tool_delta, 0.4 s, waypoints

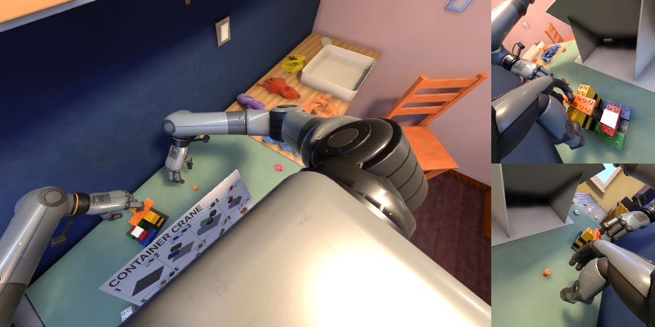R -248 644 334, -1 100 0, -44 0 -90, 50, tips 17 13 124, 27 80 125, 6 80 125, -13 40 66. L -402 617 167, -1 100 0, -88 -1 -48, 26, tips 17 -17 108, 27 -76 110, 6 -44 74, -13 -40 67. Base. Camera 738, 0 86 51, 100 0 0

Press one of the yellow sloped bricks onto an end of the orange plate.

R500500500500500500501t500500500i500500500m500500500r500500500 L500500485500500500508t500506505i500494504m500500500r500500500 B500500500
